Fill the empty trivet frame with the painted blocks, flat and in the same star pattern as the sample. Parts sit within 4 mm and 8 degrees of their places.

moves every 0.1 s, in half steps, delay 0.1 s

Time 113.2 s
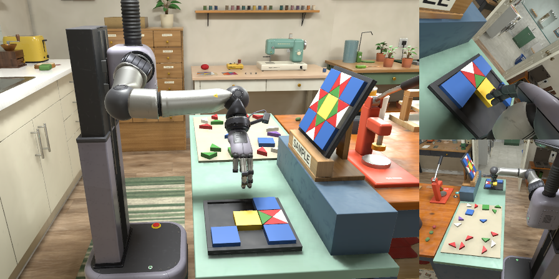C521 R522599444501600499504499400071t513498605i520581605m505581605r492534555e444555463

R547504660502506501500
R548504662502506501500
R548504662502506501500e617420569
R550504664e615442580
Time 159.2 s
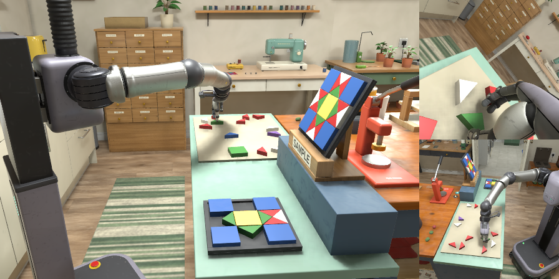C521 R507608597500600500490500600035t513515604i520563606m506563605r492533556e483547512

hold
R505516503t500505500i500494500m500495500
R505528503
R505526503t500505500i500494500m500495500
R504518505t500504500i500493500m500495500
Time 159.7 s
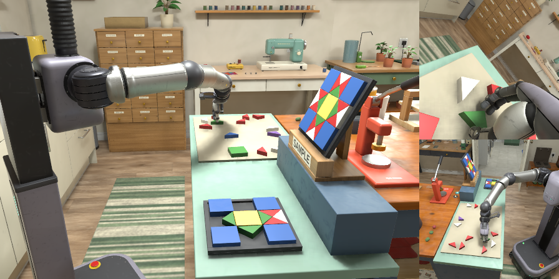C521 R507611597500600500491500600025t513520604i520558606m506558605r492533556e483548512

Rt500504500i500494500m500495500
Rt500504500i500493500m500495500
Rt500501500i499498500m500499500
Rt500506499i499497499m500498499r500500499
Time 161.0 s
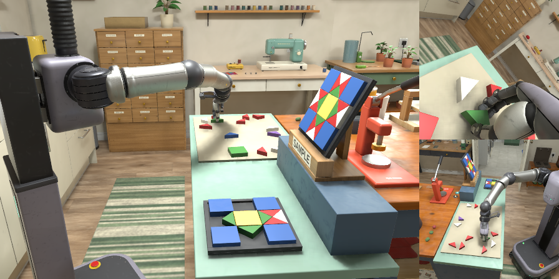C521 R508607596500600500491500600017t513523604i521552606m505553605r492534550e483546510

R507448434
R510460402r500501498
R511478372
R511492352
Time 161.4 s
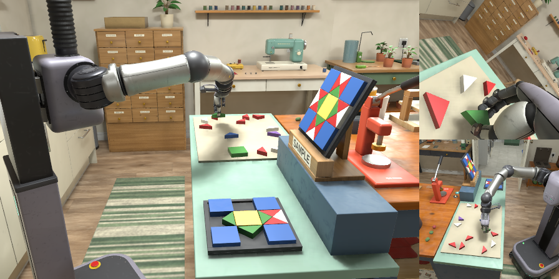C521 R509600584500600500491500600017t513523604i521552606m505553605r492534548e487539500

R512500343e509482326
R511502340r500501499e496500324
R511504340e482512327
R513504338497500501500e467520331
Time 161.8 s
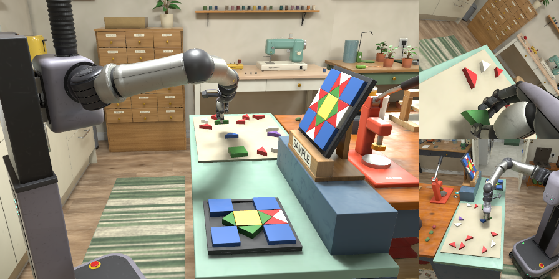C521 R511599553500600501491499600017t513523604i521552606m505553605r492535547e489535467

R511504337e453532336
R511504337
R513504338
R513504338499500502500
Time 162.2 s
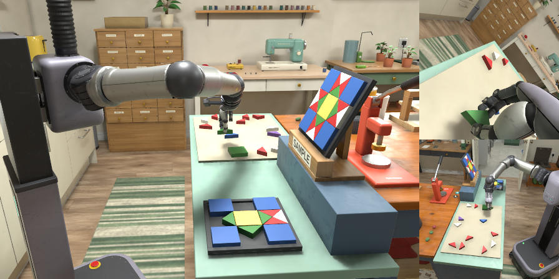C521 R513599529501600501491499600017t513523604i521552606m505553605r492535547e484538448

R513504338
R513504338
R511504337
R511504337497500501500
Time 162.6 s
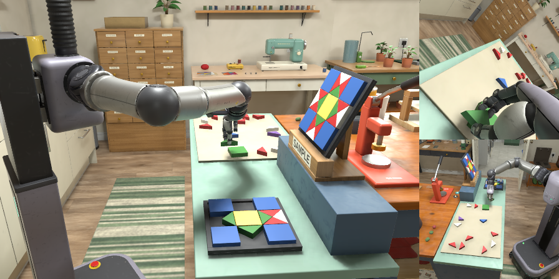C521 R515599501500600501491499600017t513523604i521552606m505553605r492535547e471547428

R512504335
R512504335
R512504335
R512504335
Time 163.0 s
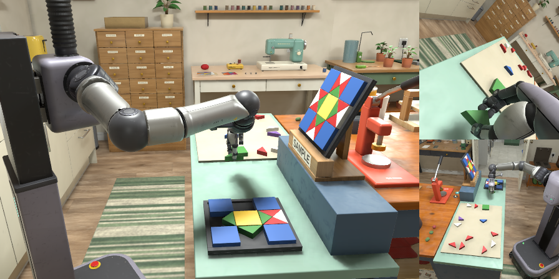C521 R517599473501600501491499600017t513523604i521552606m505553605r492535547e458558418

R512504335i498492497m501496499r499501500
R513506338
R512512345497502501500
R509522365
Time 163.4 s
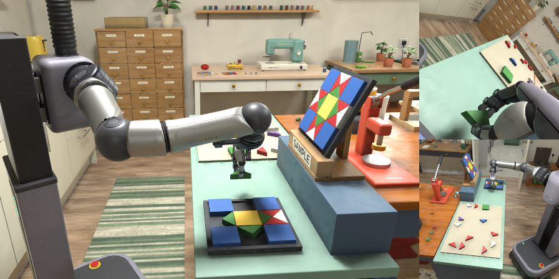C521 R519599445501600501491499600017t513523604i521552606m505554605r491536547e451562416

R505534391
R502538423
R501534457
R499524480
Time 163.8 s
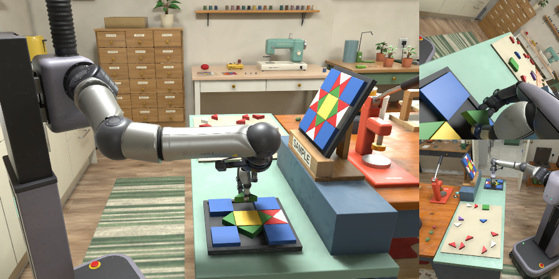C521 R520605426500600501492499600017t513523604i521552606m505554605r491536547e452561416

hold
hold
hold
hold
hold
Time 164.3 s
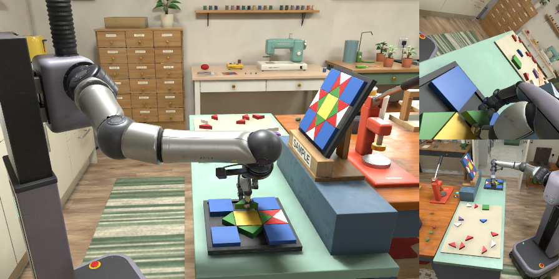C521 R521607424501600500492500600017t513523604i521552606m505554605r491536547e452561416

hold
R495498507
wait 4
R495504504502502501500
R495506504502504501500
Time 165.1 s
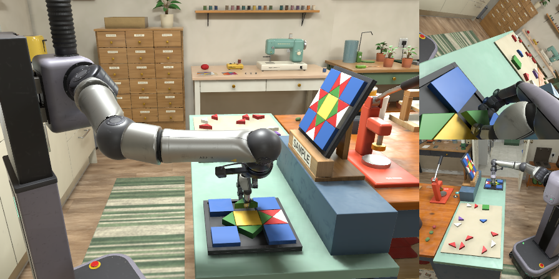C521 R520606425501600500492500600017t513523604i521552606m505554605r491536547e452561416

R495510504
R497512505
R497512505
hold
